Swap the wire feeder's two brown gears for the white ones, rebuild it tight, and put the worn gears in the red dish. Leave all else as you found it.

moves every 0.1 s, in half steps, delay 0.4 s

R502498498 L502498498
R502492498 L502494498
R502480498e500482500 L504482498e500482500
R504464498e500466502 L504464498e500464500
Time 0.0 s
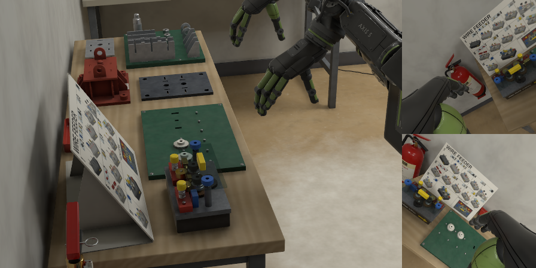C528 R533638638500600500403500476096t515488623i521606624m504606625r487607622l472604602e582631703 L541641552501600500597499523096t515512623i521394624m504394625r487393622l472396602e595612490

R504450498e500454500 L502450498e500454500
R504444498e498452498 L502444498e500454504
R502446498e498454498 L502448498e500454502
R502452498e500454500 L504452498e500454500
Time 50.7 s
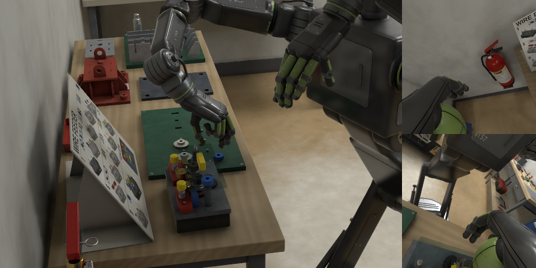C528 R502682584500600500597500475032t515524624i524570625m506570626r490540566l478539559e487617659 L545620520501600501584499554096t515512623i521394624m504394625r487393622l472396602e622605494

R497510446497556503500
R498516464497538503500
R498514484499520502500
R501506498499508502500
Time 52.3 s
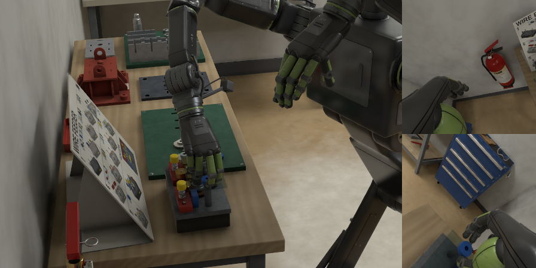C528 R500690561500600500537500407032t515524624i524570625m506570626r490540566l478539559e490607649 L545620520501600501584499554096t515512623i521394624m504394625r487393622l472396602e622605494

Rt500505500i500496500m500494499
hold
Rt499505500i500496500m500494500
Rt499504500i500496500m500499500
Rt500499500i500496500m500501500
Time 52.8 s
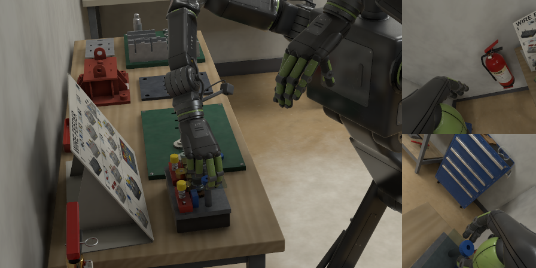C528 R500691561500600500537500407030t516525624i524569625m506569626r490540566l478539559e490608649 L545620520501600501584499554096t515512623i521394624m504394625r487393622l472396602e622605494

Rt501515496i499495499m500493497r500500499l501500499
Rt503528489i498489496m500486494r500500497l501500497
Rt503529489i498488496m500485494
Rr500500497l501500497
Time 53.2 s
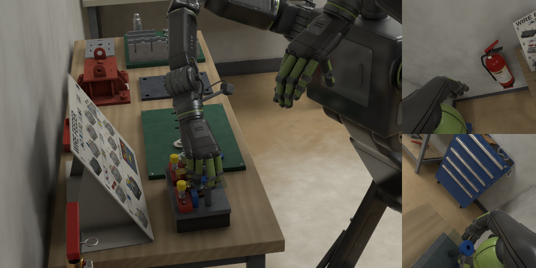C528 R500691561500600500537500407023t515528625i524564625m506566626r490540566l478539559e490608649 L545620520501600501584499554096t515512623i521394624m504394625r487393622l472396602e622605494

R502498501500496500500t503525491r500500497l500500498
R502498501500490500500t503523492i498490497m499487495l500500498
R503498503500482500500t503521493i498491498m499488496r500500497l500500498
R503498503500470500500t502520494i498493498m499490497l500501498
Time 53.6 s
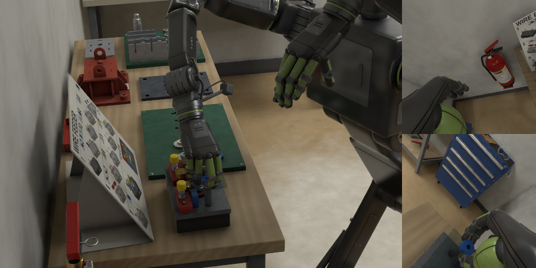C528 R500691561500600500537500407018t515531624i524563625m507564625r490540563l479539556e490608649 L545620520501600501584499554096t515512623i521394624m504394625r487393622l472396602e622605494

R501498503500450500500t501518495m500491497r500501497l500501498
R501500503500430500500t500516495i498494498l500501498
R501500503500408500500t499513496i499495498m501493497l500501498
R501500503502392501500t499512496m501494497r499501498
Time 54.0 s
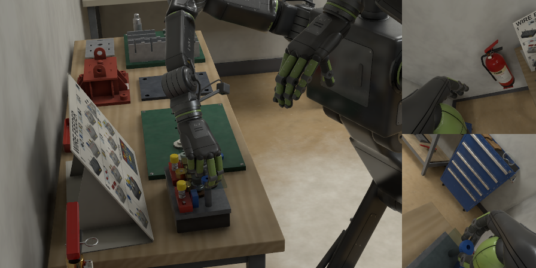C528 R500691561500600500550500413018t517531624i524563625m505564625r491540559l479540554e489612649 L545620520501600501584499554096t515512623i521394624m504394625r487393622l472396602e622605494

R501500503502384501500m500493497l500501499
R501500503502384501500t499516495i499493498m500491497r499501499
R501498503502384501500t500523492i498490497m500488496r500501500
R501498503502382501500t500527489i498488496m500487494
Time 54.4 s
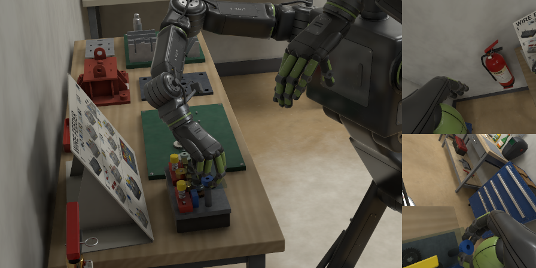C528 R499691561500600499592500461019t517530624i524564625m506564625r490541557l478541551e488624639 L545620520501600501584499554096t515512623i521394624m504394625r487393622l472396602e622605494

R501498503502380501500
R501498503501380503500t499525491i498489497m500488495e547516431
R501498503501382503500i498490497
R501498503501384503500
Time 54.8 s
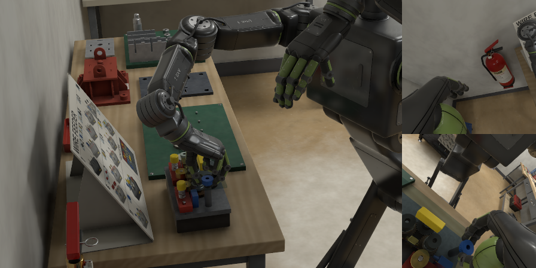C528 R499691560501600499590500544018t517530624i524563625m506563625r490542556l478542551e497630617 L545620519501600501584499554096t515512623i521394624m504394625r487393622l472396602e622605494

R499498502501382503500t498522492i498491497m500490496
R501498503501382503500t498519493i499492497m500491496r500501499e495488507
R501498503501382503500t498518494i499493498m500491497e482498523
R500496500499382502500t498517495e484464528
